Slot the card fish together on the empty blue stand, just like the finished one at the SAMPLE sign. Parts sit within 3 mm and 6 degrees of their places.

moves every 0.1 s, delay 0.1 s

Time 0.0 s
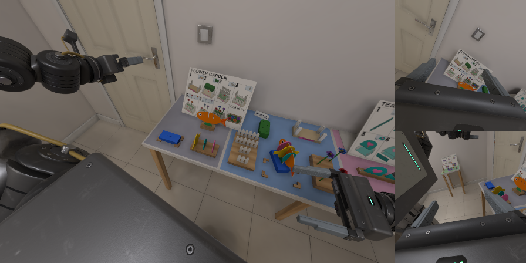C549 R558591277407520532533503594110e638609202 L440563377535529589591467474110e367512283

hold
R500497500 L500497500
R500490500e500491500 L500490500e500490500
R500482500e500482500 L500482500e500482500
R500476500e500477500 L500476500e500476500
R500476499e501477500 L500476499e501476499
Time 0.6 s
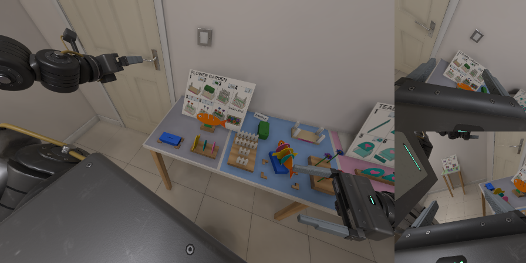C549 R558590277407520532533503594110e638610202 L440562378535529589591467474110e368512283

R500479500e500479499 L500479500e500479500
R500487500e499484498 L500487500e498487502
hold
hold
hold
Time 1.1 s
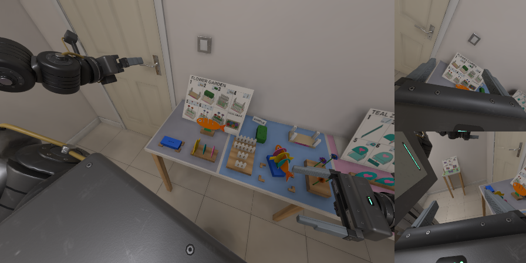C549 R558591277407520532534503594110e638609202 L440563378535529589591467474110e367512284

hold
hold
B500500502
B500500510
B500500523
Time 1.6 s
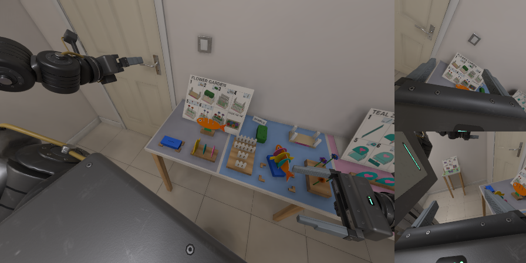C549 R558591277407520532534503594110e638609202 L440563378535529589591467474110e368512284

B500500535
L498500499 B500500546
B500500556
R499500500 L498499499 B500500565
B500500570
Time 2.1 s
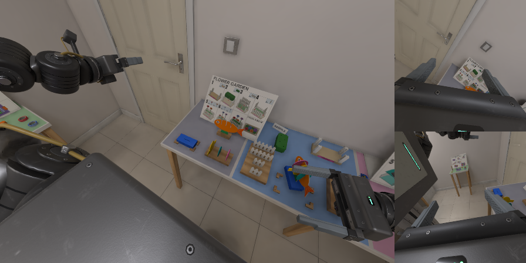C549 R558591277407520532534503594110e638609198 L439563377535529589591467474110e369512286

B500500573
L500500500 B500500577
B500500577
B500500575
B500500570
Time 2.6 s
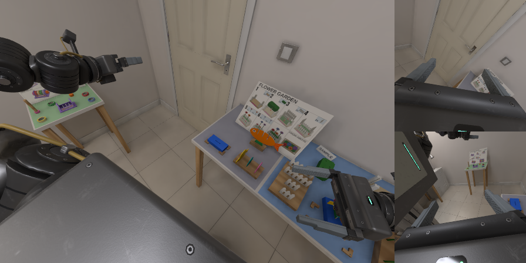C549 R558591277407520532533503594110e638609198 L439563377535529589591467474110e369512286

B500500565
B500500557
B500500547
L501500500 B500500536
R501500500 L502500500 B500500524
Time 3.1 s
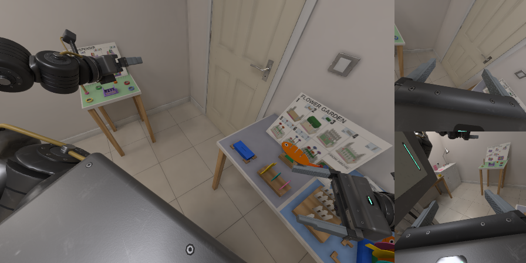C549 R558591277407520532533503594110e638609200 L439563377536529589591467474110e368512284

B500500512
L502499500
R501500499 L502499500
hold
hold
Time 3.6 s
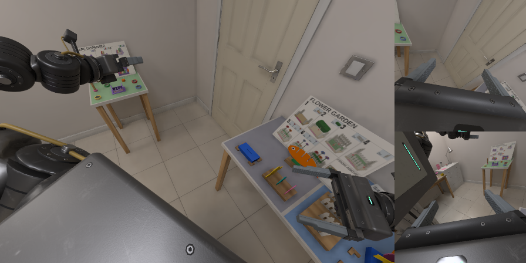C549 R558591277407520532533503594110e638609202 L440562377535529589591467474110e367511283

hold
R505504504499501499460
R512509508499503498460
R523516516498506497460
R532523523496508495500
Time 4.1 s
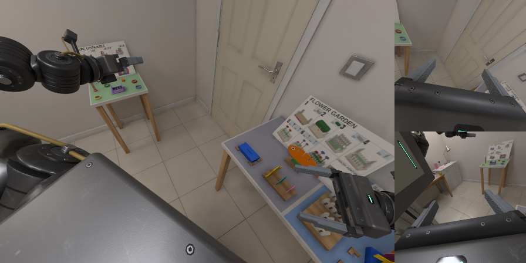C549 R561593279409522535536504593102e639608202 L440563377535529589591467474110e368511283

R539528527495510494460
R542530529495511493460
R543531530495511493464
R543530530495511493500
R543530530495511493500
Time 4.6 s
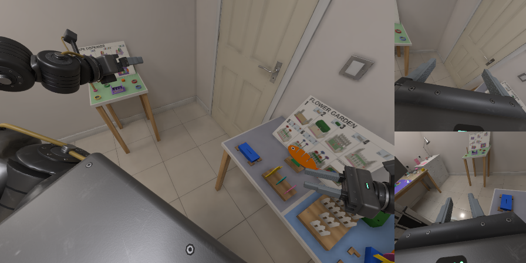C549 R582608293419534547552507585031e640605202 L440562377535529589591467474110e368511283

R543531530495511493500
R544531530495512493500
R544531530495512493500
R543530529495511493500
R543530530495511493500
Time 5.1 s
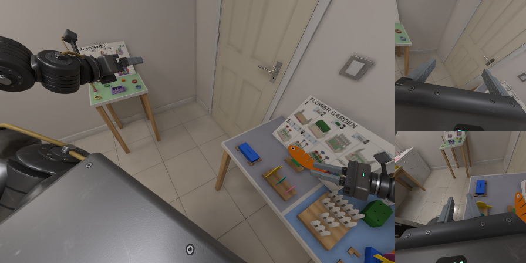C549 R604624309434547558568507573030e641602208 L440562377535529589591467474110e368511283

R543531531495512493500
R542532531495512493500
R541532531496511492500
R540532532496511493500
R537532532496510494500
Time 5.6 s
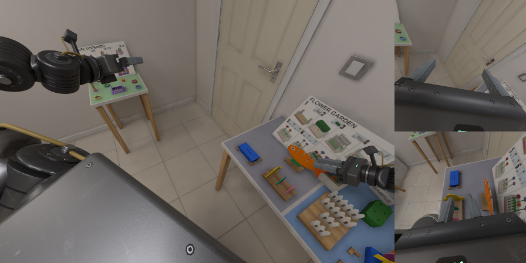C549 R626640324452559564581503558030e640599220 L440562377535529589591467474110e368511283

R533532532496508495500
R525528530498506496500
R516524526499504497500
R507517519499503498500
R502510512499502498500
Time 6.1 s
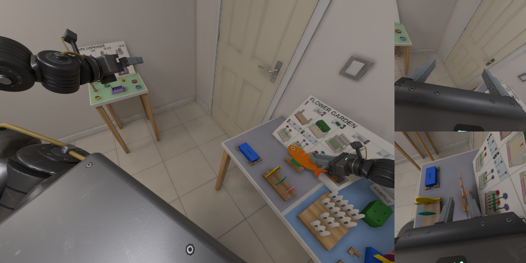C549 R639655338462565566587501549030e634594240 L440563377535529589591467475110e368511283

R500505506
R500501502500501499500
R500500501
hold
hold
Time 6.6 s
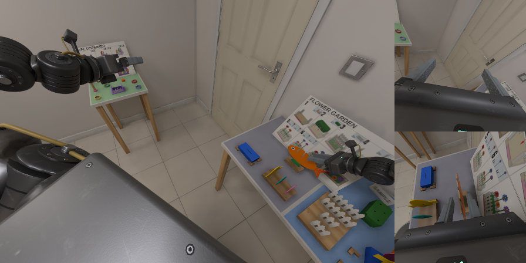C549 R639657341464566566588500548030e631594245 L440562377535529589591467474110e368511283

R497505504
R494510508
R491515514e485497523
R490517516500500500486e480495529
R492514514e480496526
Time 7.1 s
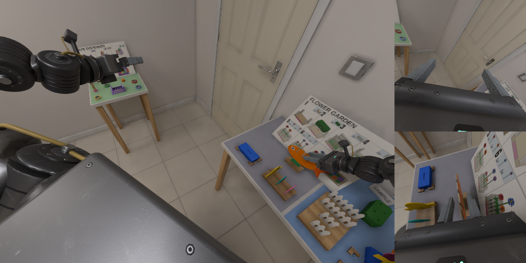C549 R636662345464566566588500548030e628593250 L440562377535529589591467474110e367511283

R496509509e485498518
R499504504e493499509
hold
hold
R500500500500500500484
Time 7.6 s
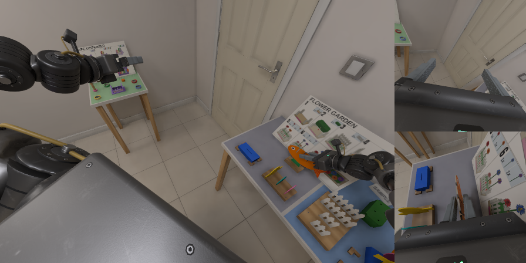C549 R634665348464566566588500548016e622592258 L440562377535529589591467474110e368511283

hold
hold
hold
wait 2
R500494500e509500491
R499486500e516498483
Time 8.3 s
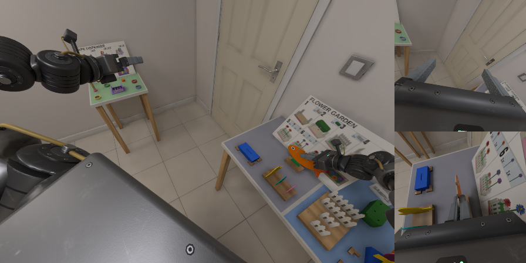C549 R634665348464566566588500548003e621592258 L440562377535529589591467474110e368511283

R498477500e520497479
R493472502
R480472506
R466475511
R455483515
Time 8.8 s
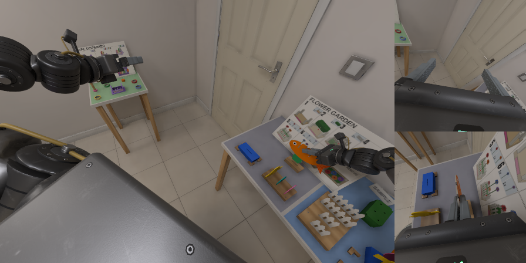C549 R631654350464566566588500548003e630591249 L440562377535529589591467474110e367511283

R450490517
R448495518
R447499517e482515511
R448500517e479515514
R448500518
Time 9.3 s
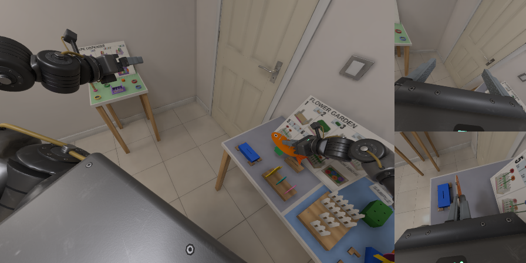C549 R606649358464566566588500548003e626597250 L440563377535529589591467474110e368511283

R449501517
R451504516
R459510513
R470515510
R483515505
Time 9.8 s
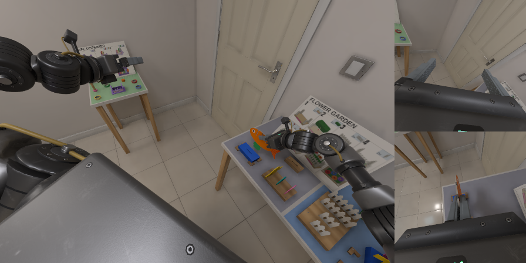C549 R581651366464566566588500548003e614602259 L440563377535529589591467474110e368511283

R493511502
R499506500
hold
hold
R500505500
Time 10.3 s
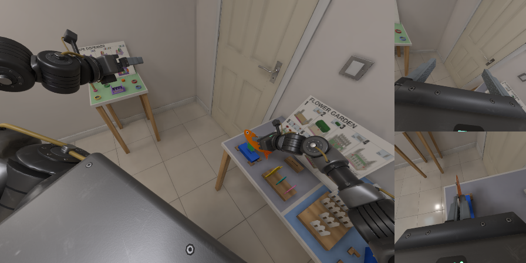C549 R576656368464566566588500548003e610604261 L440563377535529589591467474110e367511283

R500509500
R500509499
R500506500
R500504500
R499503500
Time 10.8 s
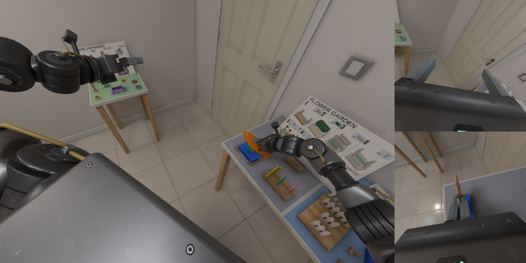C549 R576660368464566566588500548003e609605261 L440563377535529589591467474110e367511283

R499502499
R498502498
R497502498
R497502498
R497502498
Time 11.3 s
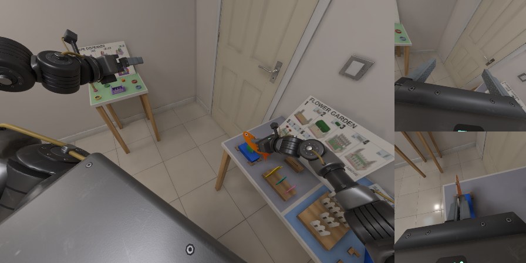C549 R575660367464566566588499548003e609606260 L440563377535529589591467474110e368512283

R497500498
R498501499
R499502500
R501503500
R502503501
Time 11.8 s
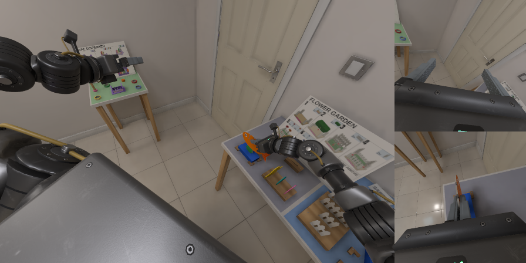C549 R575661367465566567588499548003e609606260 L440563377535529589591467474110e367512283

hold
hold
hold
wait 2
R500503500
R500507500
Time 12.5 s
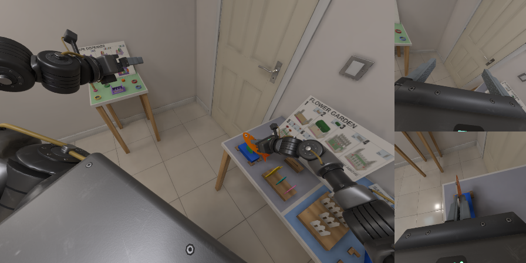C549 R575661367464566566588500548003e608606261 L440563377535529589591467474110e368511283

R500508500
R500507500
hold
hold
hold
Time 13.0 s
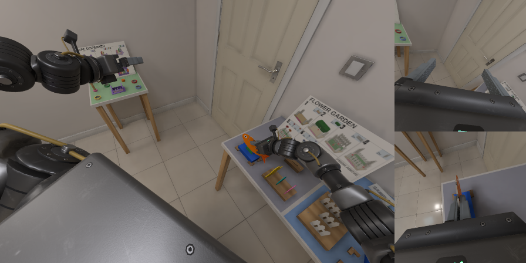C549 R575664368464566566588500548003e607607261 L440563377535529589591467474110e368511284

R500502500500500500517
hold
hold
hold
R501499499 L501501500500500500460
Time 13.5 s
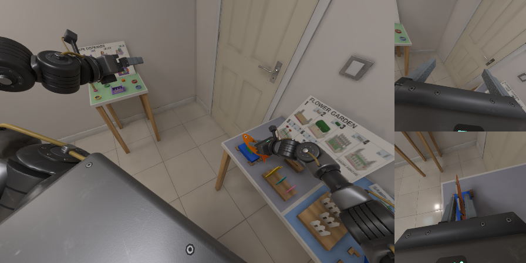C549 R575665367464566566588500548020e607607260 L440563377535529589591467474110e368512283

R503495494 L504507502500500500460
R506489488 L509515505499501500460
R511480479 L516529511498502501460
R517472471 L522540515497502501460
R521470464e533499466 L526548517496503501460
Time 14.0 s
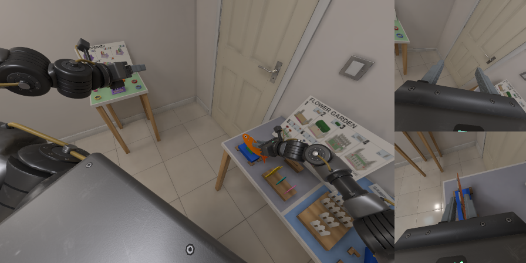C549 R579659361464566566588500547020e613607256 L445571381537531588591468473067e367518291

R523473460e532498464 L527549517496503501470
R524478456e531497461 L528549516496503501500
R525481454e530495459 L530549514497502501500
R525483453e528494457 L533548511497502501500
R525484453e525492457 L535546507496503501500
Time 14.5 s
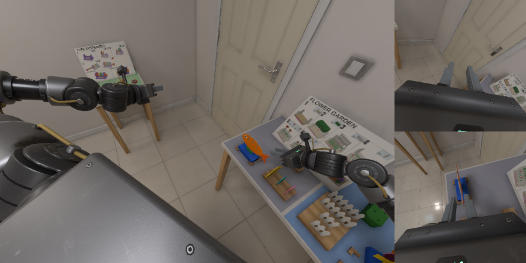C549 R591646339465566567588499547020e630606236 L459597389540537584590467471030e369545315

R525484453 L538544502497505502500
R526484453 L541543498497506503500
R525484453 L543541493498506504500
R525484453 L545538490498507505500
R526484452 L546537486497507505500
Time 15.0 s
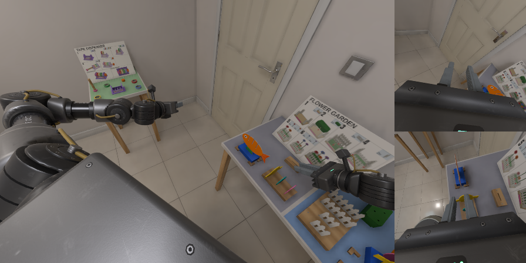C549 R604638315465566567588499547020e642601212 L480619389546544577589470465030e380575328

R526484452 L547534485497507504500
R525484453 L547533485498507504500
R525484454 L547533484498507504500
R525484454 L547533482498507505500
R524485456 L547530480498507505500
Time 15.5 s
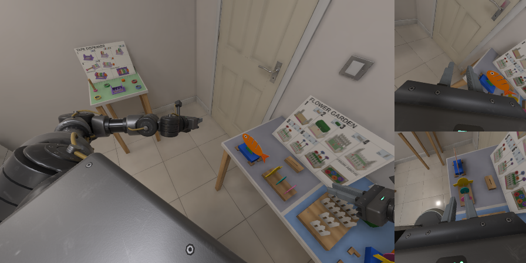C549 R618629289465566567588499547020e648586181 L507639381552552568585476454030e402602334

R521486462 L547528476498507504500
R517489470 L546524473499508504500
R512493479 L546521469500509504500e539523500
R507496487 L547517467501510504500
R503498494 L546514464502510505500
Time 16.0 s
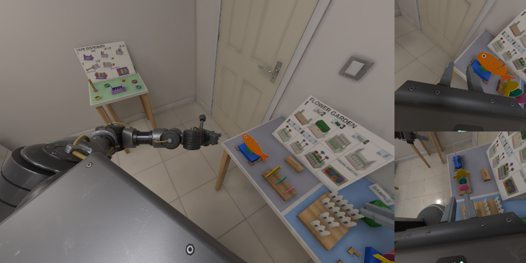C549 R626624275464566566588500548020e647576167 L529650368557556560580481443030e418615334

L545511461502511505500
L543509461502511505500
L544508460502511504500
L544508460502510504500
L544508460502510504500
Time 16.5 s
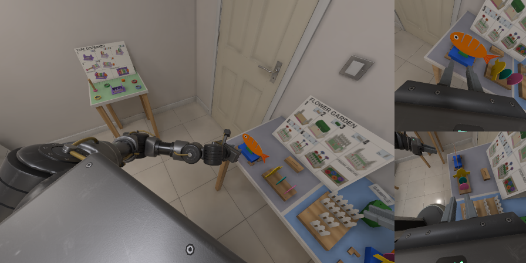C549 R626624274464566566588500548020e647574166 L552656348562559551569490428030e439623333

L544509460502511505500
L545510461502511505500
L545512464502510504500e544508485
L543514470501509504500
L538516479500508504500
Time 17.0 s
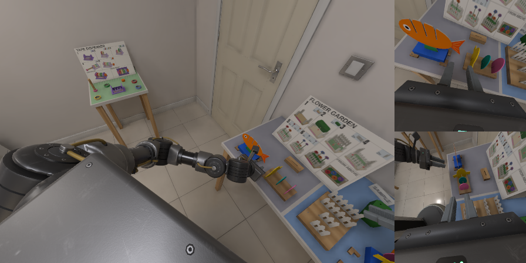C549 R626624274464566566588500548020e647574166 L576661329566562542555498417030e462627328

L531516488500506503500
L521513496499504502500
L511509501499503501500
L503505502
hold
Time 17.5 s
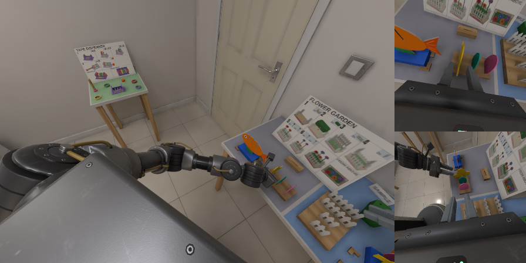C549 R626624274464566566588500548020e647574166 L588668325566566536548500412030e475628322

L500500500
hold
hold
L504504503
L509508505
L515513507
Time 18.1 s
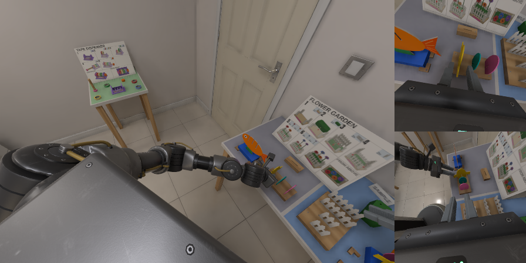C549 R626624274464566566588500548020e647574166 L589669326567566536548500412030e476628322

L516516509500499500486
L514513507
L508508505
L504503502
hold
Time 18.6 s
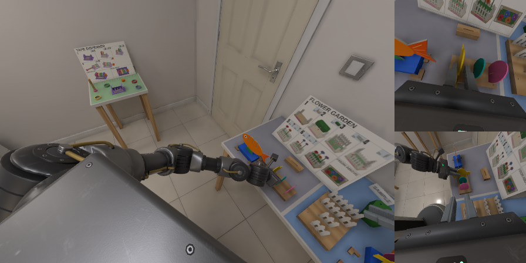C549 R626624274464566566588500548020e647574166 L596675329566566536548500412016e483627319

hold
L499500500500500500484
hold
L500500500
L500500500
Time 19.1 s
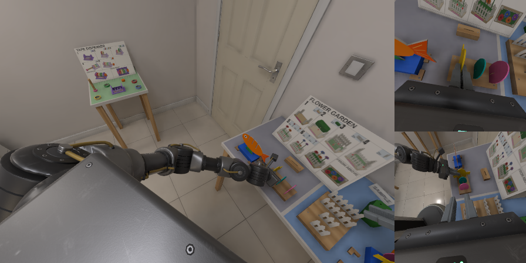C549 R626624274464566566588500548020e647574166 L596675329566565536548500412002e483627319

hold
hold
L500492500
L500484500
L500471500
L499462500
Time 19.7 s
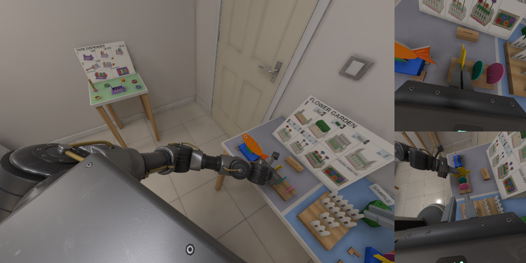C549 R626624274464566566588500548020e647574166 L596671329566566536548500412002e483626320

L498451504e500497504
L496447508e501500500
L491447516e500502498
L485452525e499503496
L477464536e495504498
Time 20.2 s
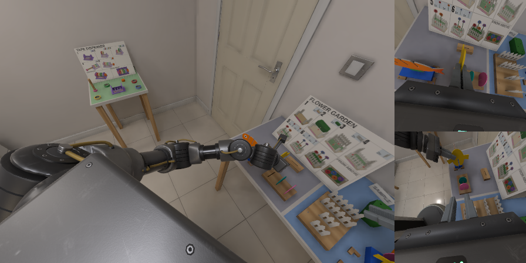C549 R626624274464566566588500548020e647574166 L593646334567565536548500412002e482625322

L472476544e491502502
L470489548e485500509
L471496548e481497514
L474502542e480496515
L478504534e481496512
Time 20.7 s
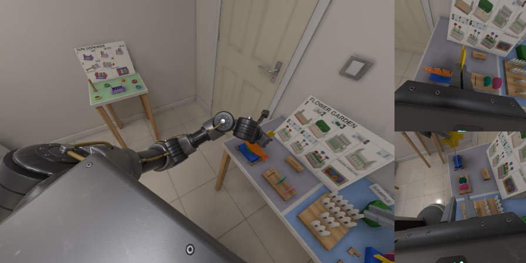C549 R626624274464566566588500548020e647574166 L579637356566565536548499412002e477626324

L485506523e485498508
L492507513501500500500e490500504
L497505505
hold
hold
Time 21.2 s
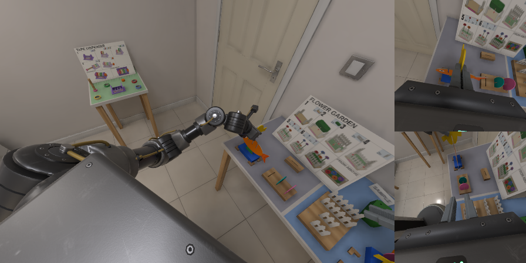C549 R626624274464566566588500548020e647574166 L574640364566565537548500412002e470625328

L500504499
L500508499
L500513499
L500516500
L499520500
L499522500
